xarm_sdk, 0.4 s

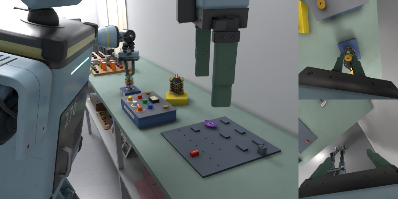R 398 -312 441, 0 0 -100, 0 -100 0, 110. L 175 770 150, 1 -1 -100, -99 10 -1, 25. Base. Camera 325 -639 547, -3 93 -37, 100 2 -4
right.set_servo_cartesian([397.6, -312.5, 440.5, 180.0, 0.1, 0.0])
right.set_gripper_position(850)
left.set_servo_cartesian([174.7, 770.2, 150.1, -179.6, -0.4, -95.8])
left.set_gripper_position(196)
base.move(0.0, 0.0, 0.0)

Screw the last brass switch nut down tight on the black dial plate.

right.set_servo_cartesian([397.5, -312.4, 441.3, 180.0, 0.0, 0.0])
left.set_servo_cartesian([175.0, 770.3, 150.2, -179.7, -0.4, -45.7])
